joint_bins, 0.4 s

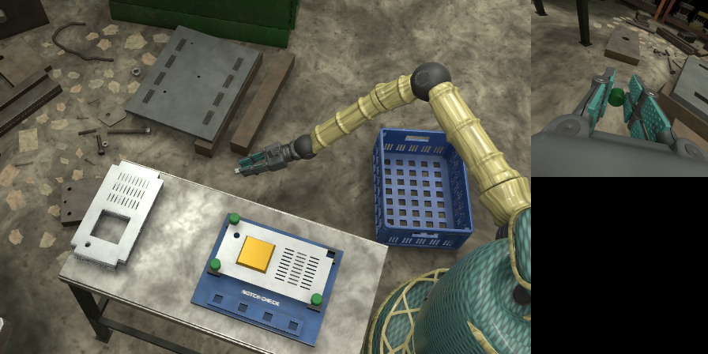R joints 96 35 39 87 101 -24 0, 923 -144 152, 66 65 -38, 70 -71 0, 24. Torso joints 20. Base. Camera 311 658 1927, 26 -40 -88, -81 -58 2

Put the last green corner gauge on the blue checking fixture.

174 127 109 168 198 142 82 0 129 128 128 128
